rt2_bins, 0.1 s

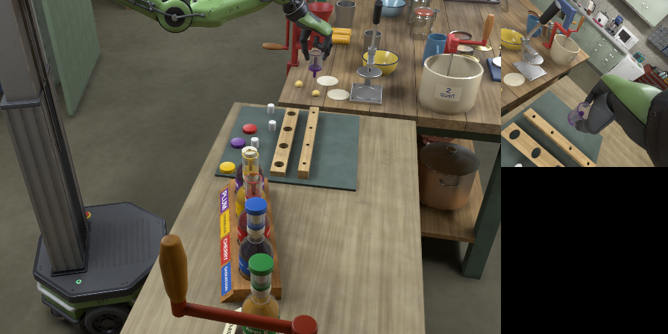R 741 -231 282, 0 0 -100, 98 -17 0, 19, tips 15 24 124, 15 70 125, 6 45 63, -10 43 55. Base. Camera 306 -1609 941, 14 79 -59, 98 -18 -1

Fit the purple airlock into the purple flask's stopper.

0 121 120 133 128 128 123 245 128 128 128 128 128 128 128 128 128 128 128 128 128 128 128
